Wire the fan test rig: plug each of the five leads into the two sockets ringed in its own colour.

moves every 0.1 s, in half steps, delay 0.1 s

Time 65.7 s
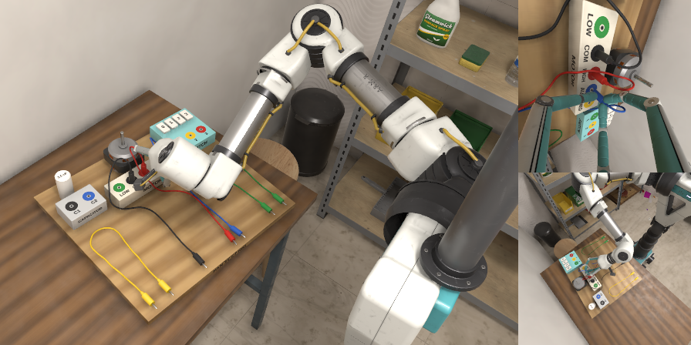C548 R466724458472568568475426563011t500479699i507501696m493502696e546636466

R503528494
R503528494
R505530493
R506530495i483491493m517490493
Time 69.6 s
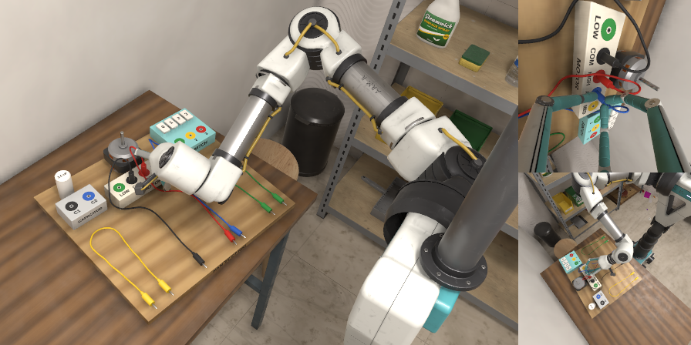C548 R467726458472568568474427563017t500481699i511506698m489507698e546637466

R501486492i504502501m497502501
R503480488i499499500m502499500
R504464477498500498500i497498500
R504446465493498495500e504464496
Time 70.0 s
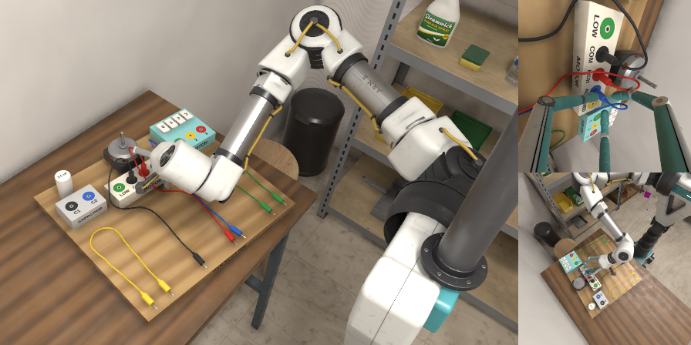C548 R467724457472568568474427563027t500481699i518510700m483510700e547636466

R504436447480496486500
R504440431467492476500
R503448419456490471500
R502458413452488467500
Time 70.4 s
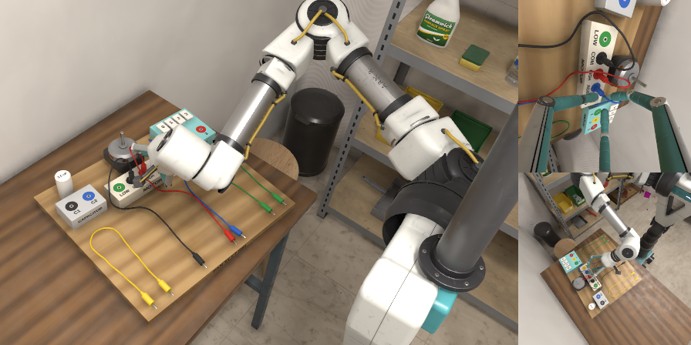C548 R468714447477579557466438571025t500481699i517509700m483510700e548628465

R502470409452488467500
R499478405452488467500e484492486
R499486405452488467500
R497492406452488467500
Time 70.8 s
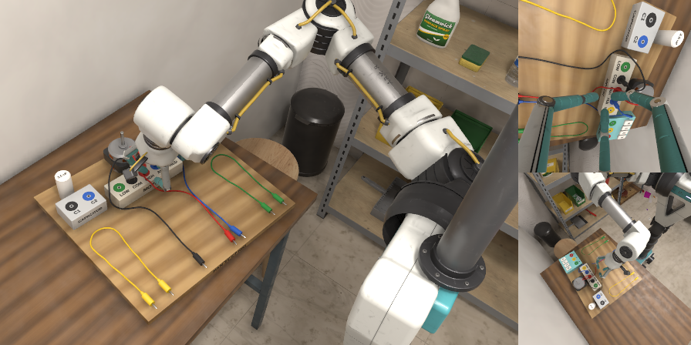C548 R469711429491595531451469582025t500481699i517509700m483510700e546626463

R497500406452488467500
R497506406452488467500
R497512406452488467500
R498518408454488467500
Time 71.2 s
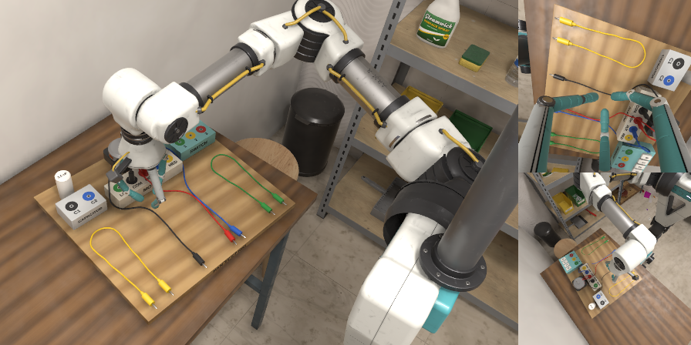C548 R470711411510599502442504581025t500481699i517509700m483510700e539632458

R498524410454488467500
R496532412452488467500
R496542414452488467500
R497552418452488467500
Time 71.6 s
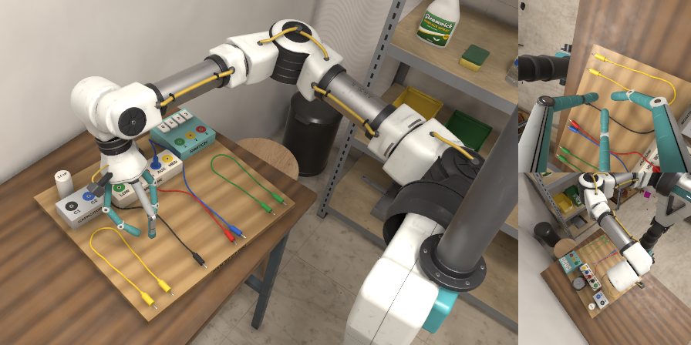C548 R471716392533590472441543569025t500481699i517509700m483510700e530644451

R495562424454488469500
R497572434456490471500e454594429
R498576450469492479500e465578438
R500574466483496488500e479560454
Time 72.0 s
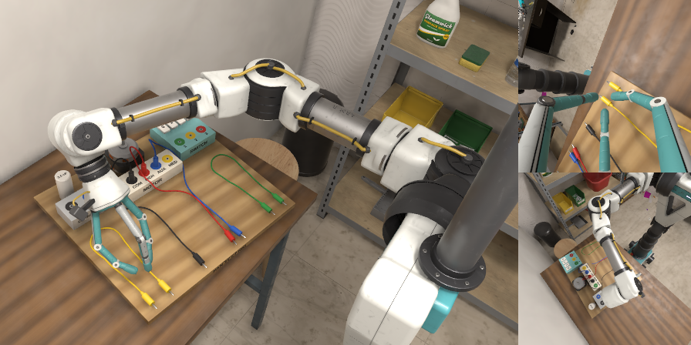C548 R471726380549574455447567552025t500481699i517509700m483510700e521660440

R502550482
hold
R502504498
hold
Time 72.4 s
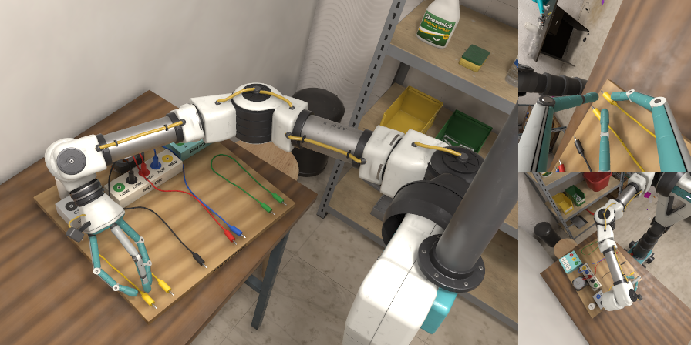C548 R471734377552570452448571548025t500481699i517509700m483510700e520665437

hold
R502514498502500502500t500504501i496498500m504498500
R502530498t500508498i488493496m512493496
R502538498t500501500i498499500m501499500
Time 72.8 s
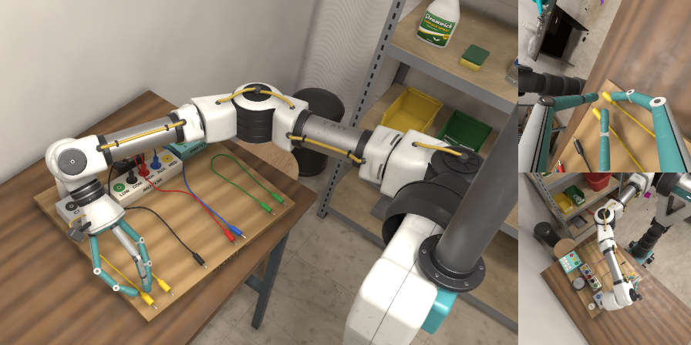C548 R471735377552571452448571548019t500484699i514508700m486508699e520666437

R500532498t500499501i502501501m498501501
R500520496
R502508496
hold
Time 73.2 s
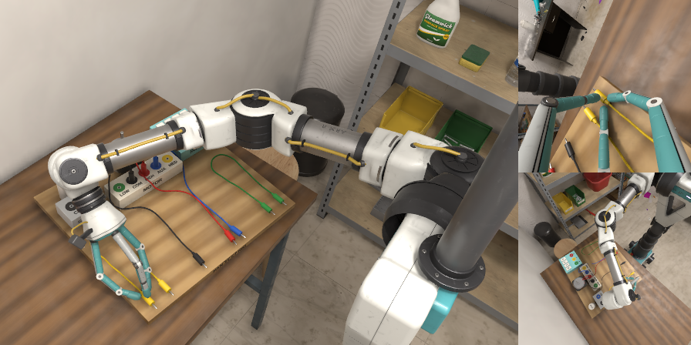C548 R471740377552571452448570548014t500485700i512504699m488504698e520668436

Ri502504502m499504502
Ri502505502m499505502
Rt500493500i486495496m515495496
Ri479492491m521492491
Ri483493493m516493493
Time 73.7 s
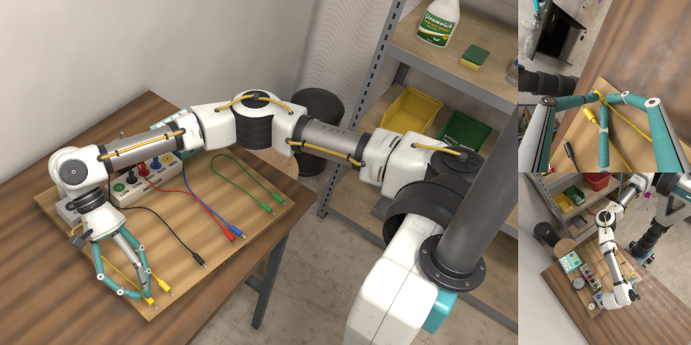C548 R471741377552571452448570548011t500479700i507501697m493501697e520668436

Ri484498494m515498494
Ri485500495m514500495
hold
hold
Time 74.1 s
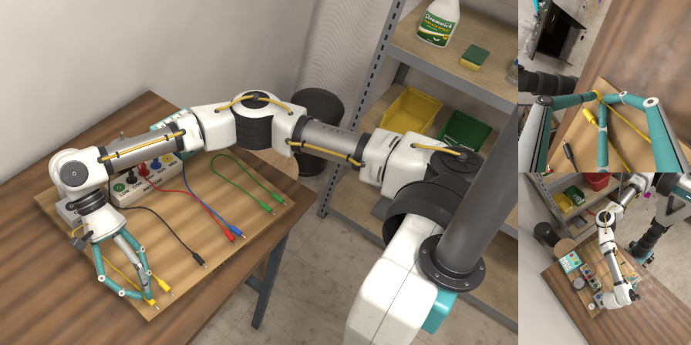C548 R471741377552571452448570548011t500478700i507500697m493500696e520668436

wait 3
R501474506
R502446516504500504500
R504420534516500516500
R508410551530500531500e543406578
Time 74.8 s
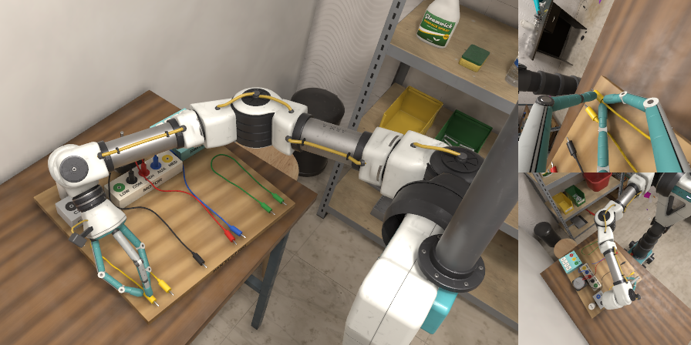C548 R471735379551573453447569549011t500478700i507500697m493500697e522664440

R512408567539500542500e558388588
R513414579541500546500
R514426585541500546500
R512434589541500546500
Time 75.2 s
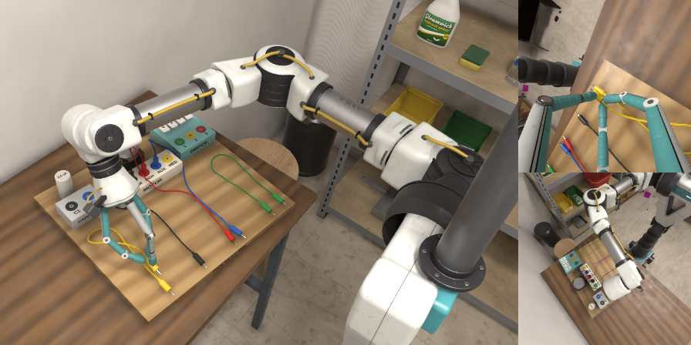C548 R471721393530591472433541562011t500478700i507500697m493500697e533645456

R512442591543500545500
R513446593544500547500
R513454597544500547500
R511460599543500545500e584456549
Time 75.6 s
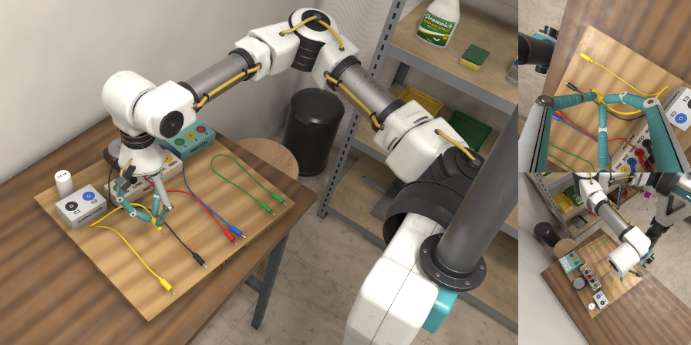C548 R472711414498600501427498568011t500478700i507500697m493500697e548633466

R511468601543500545500
R511472601543500545500
R512482603544500547500
R510488606544500547500
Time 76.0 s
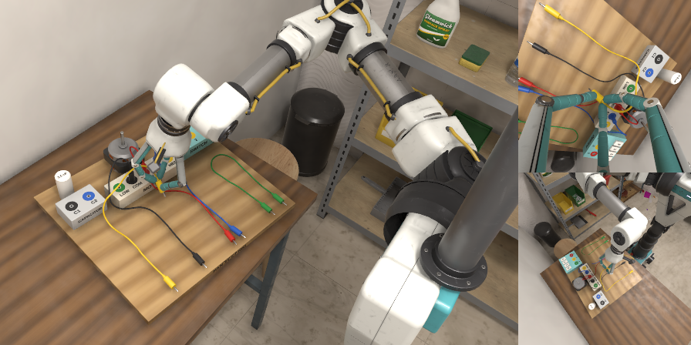C548 R472706432474594524431465564011t500478700i507500697m493500697e562630474

R510500606544500547500
R510510606541500546500e575554538
R510532604532500535500e574560534
R507550598521500524500e570560528
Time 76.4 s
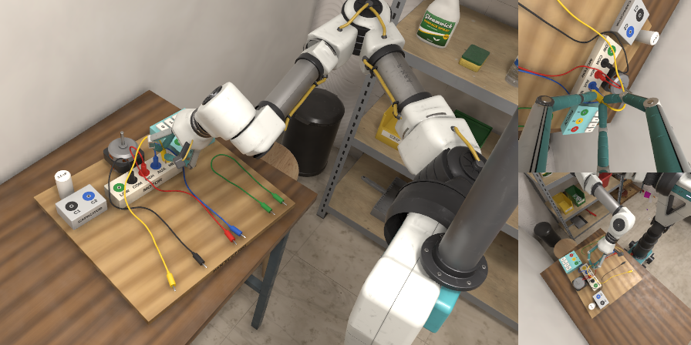C548 R472706453451574545446433551011t500478700i507500697m493501696e576638481

R502564574e548554519
R501566544e527544511
R500544518
R500520502
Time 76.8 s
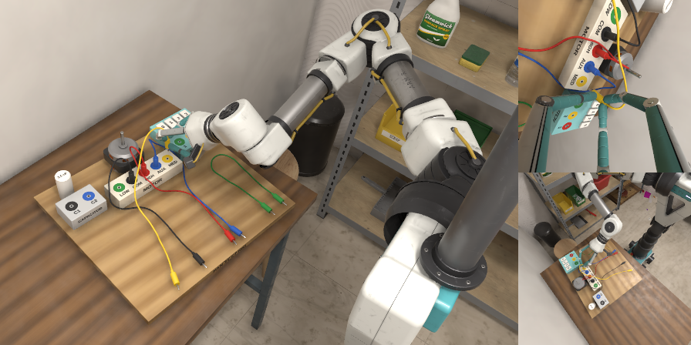C548 R473717465446568550451427547011t500478700i507500697m493500696e581646483

hold
hold
hold
R501510494502500504500
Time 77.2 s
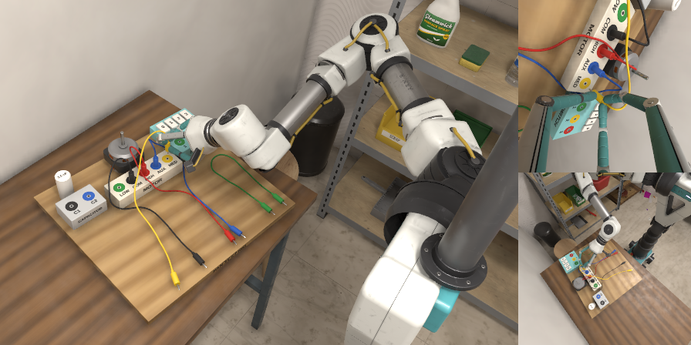C548 R473718466446568550451426547011t500478700i507500697m493500697e581646483

R503520492503500508500
R503522492503500508500
R501516494
R502512496
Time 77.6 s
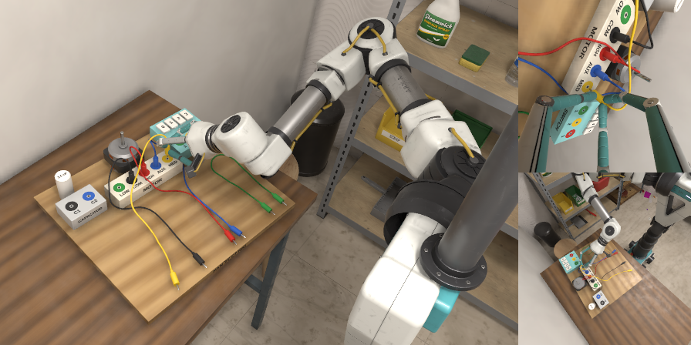C548 R473722465443565551454424546011t500478700i507500697m493500696e581650483

R504514496
R503516494
R505520493
R505524493
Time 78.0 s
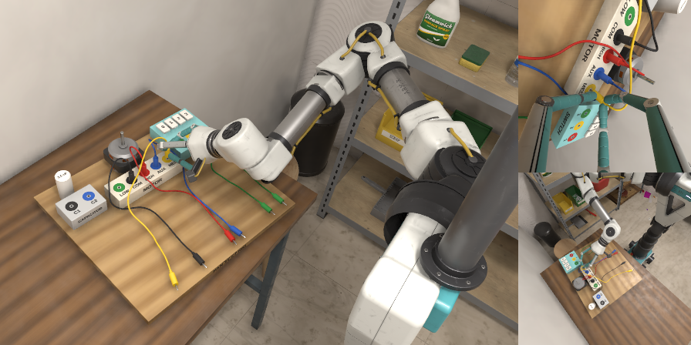C548 R473724465443564551454424545012t500478700i507502697m493503697e581652483

R506526495
R506526495e500508500
R506528495
R506530495
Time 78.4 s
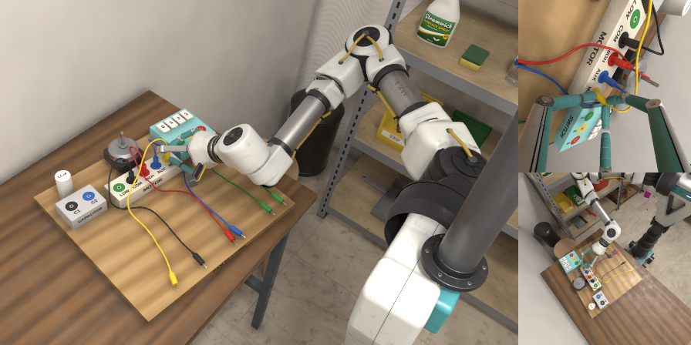C548 R474726464442564551455423545016t500478700i507507697m493508697e581653483

R506532495i485491494m514490494
R506532495m514489494
Rt500499500
R502512500t500497500
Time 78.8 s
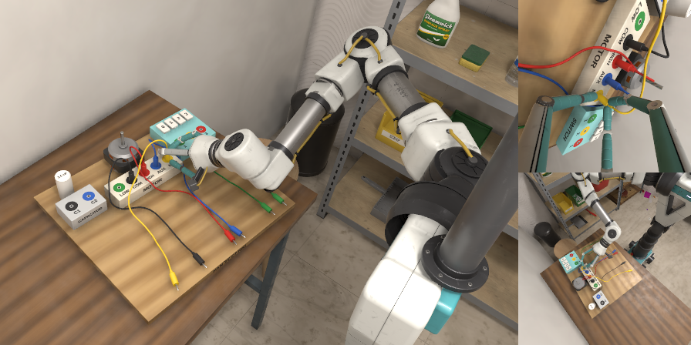C548 R474728463442563552455422545018t500480699i506510697m492511697e580654483

R498500502t500495500
R498492504t500493500
R498488502
R500490500t500503500i485493494m514493494
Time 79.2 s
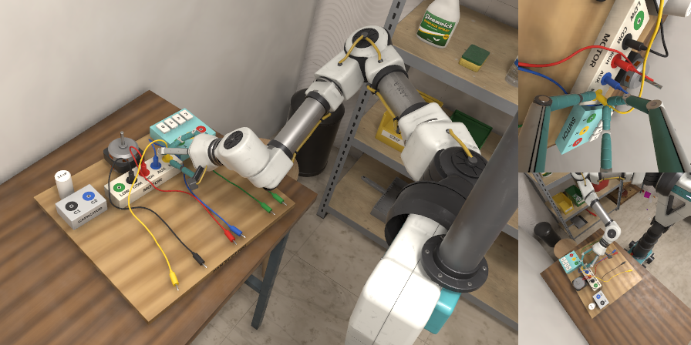C548 R474727464443564551454423545017t500474699i507506697m492506697e581653483

Ri485496494m513496495
Ri486498495m513498496
hold
hold
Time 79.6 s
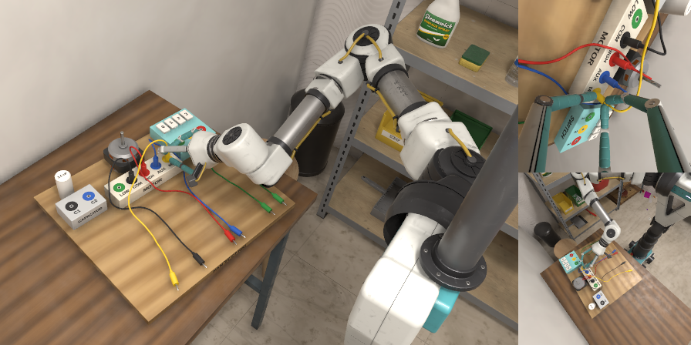C548 R473726464443565551454424546012t500478699i507504697m493504697e581653483

hold
R502494496t500503501i511506503m490506503
R502490496t500503500i513508503m488507503
R503484494t500502500i513508503m488507503
R507478491i504502501m497501501e510484503
R517460488495500494500i498499500m502499500
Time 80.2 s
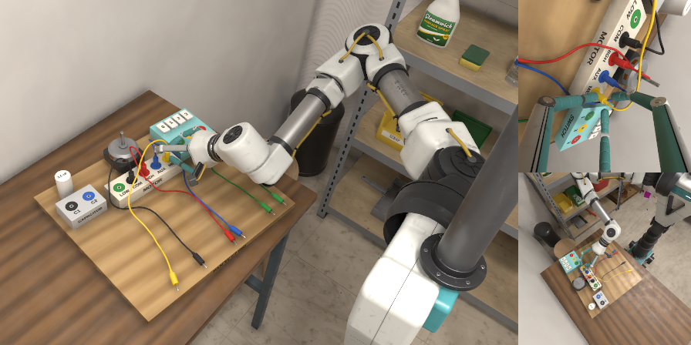C548 R474725464443565551454424546030t500481699i519511700m481511700e581652483

R529442487491500489500i497498499
R547434487479500476500
R561438487468500463500
R573448486461500456500
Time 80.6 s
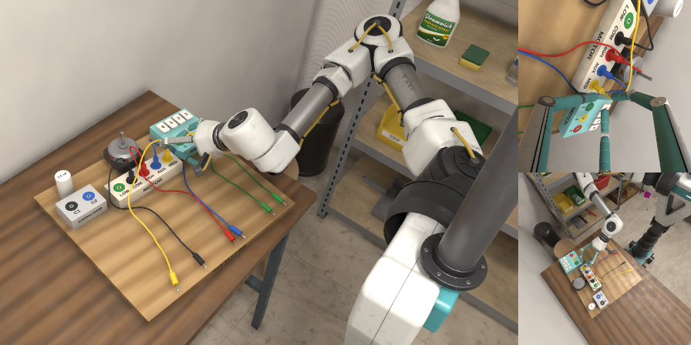C548 R482715462452576543445435553026t500481699i517509699m483510700e588642484

R579458485458500452500
R583470485456500453500e548442495
R585480486456500451500
R585490486456500451500
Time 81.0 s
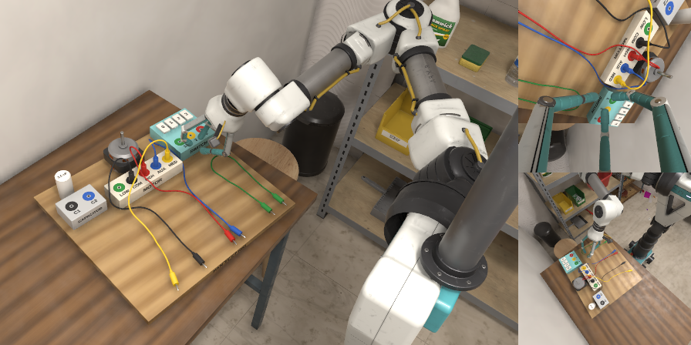C548 R497711458476595521432468565026t500481699i517509699m483510700e596632483

R585498488456500451500
R583508489456500453500
R583514491456500453500
R581522491456500453500
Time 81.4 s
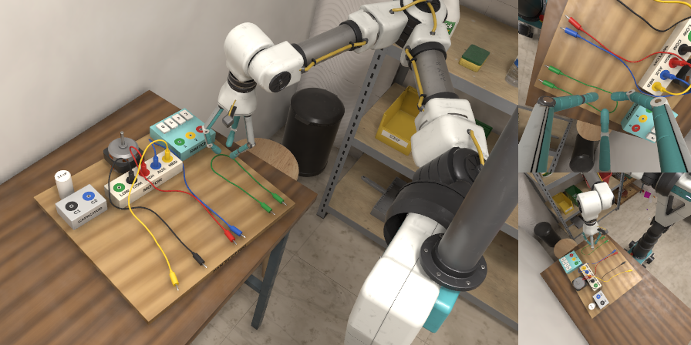C548 R512712456500600498427502569026t500481699i517509699m483510700e599631483

R579530491456498451500
R576542492456498451500e480522502
R572550492458498452500e468530504
R564562493458500452500
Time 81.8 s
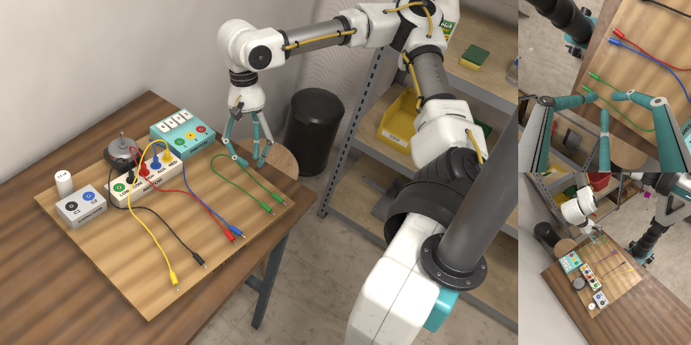C548 R528717453529592472433540562026t500481699i517509699m483510700e596635484

R556574496461500454500
R540580498470500465500
R528576497481500478500
R515552494
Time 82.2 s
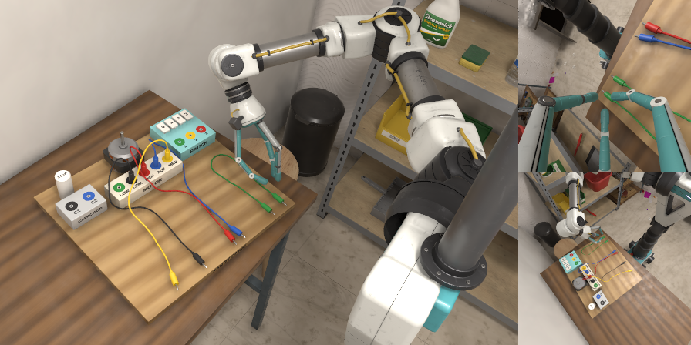C548 R539731451550572452448569549026t500481699i517509699m483510700e588645484

hold
hold
hold
hold
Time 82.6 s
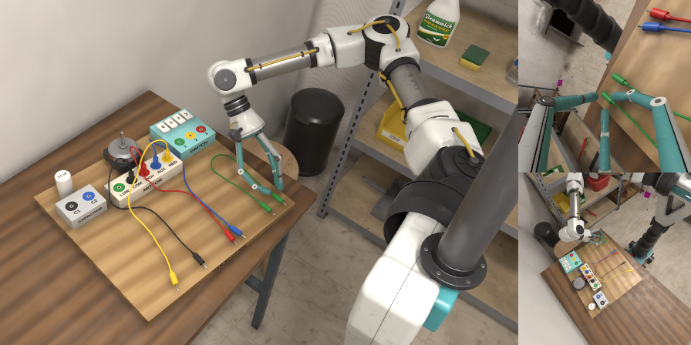C548 R540734451551571452448571549026t500481699i517509699m483510700e587647484

R502512498500498500500m501499499
R502526496t500509497i488493496m513492495
R502534496t500502500i498499500m502498500e484514498
R502532496502498500500t500505499i494497499m506497499
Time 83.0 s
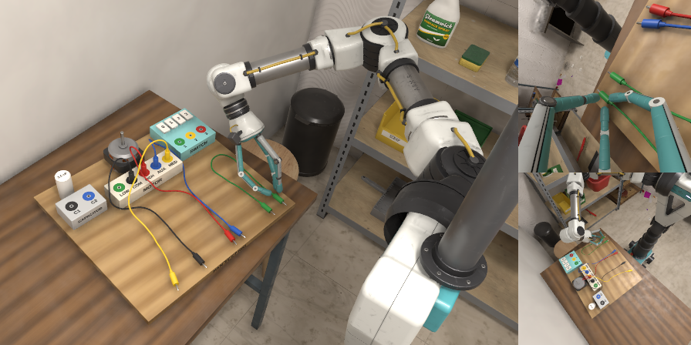C548 R540739451552571452448571548014t500485699i511506698m489506698e586648484

R502520498t500517494i480489491m519489491
Rt500501500i498499500m502499500
R502502498t500495502i506505503m493505503
Rt500495503i507506504m492506504
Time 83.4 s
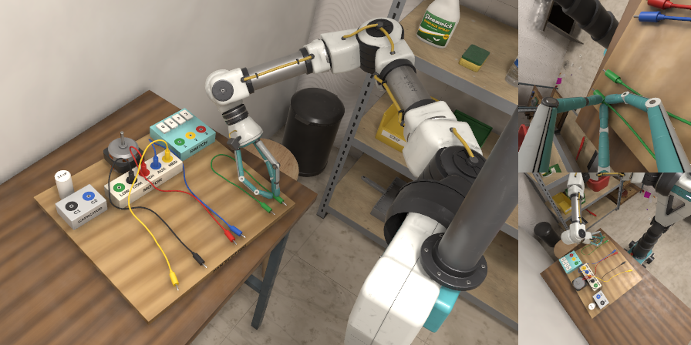C548 R540740451552571453448570548009t500486699i509503697m492503697e585649484

Rt500496502i507507503m492507503
Ri508508504m492508504
Rt500501500i508509504m491508504
Rt500498499i504505503m496505503
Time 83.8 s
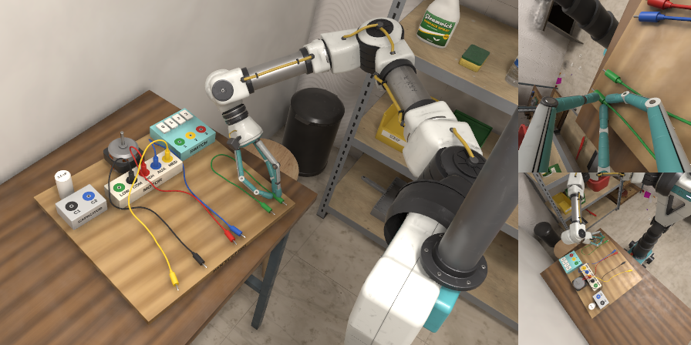C548 R540740451552571453448570548011t500484700i509503698m491504698e585649484

Rt500494500i480491491m520491491
Rt500494500
hold
Ri483498494m517498494
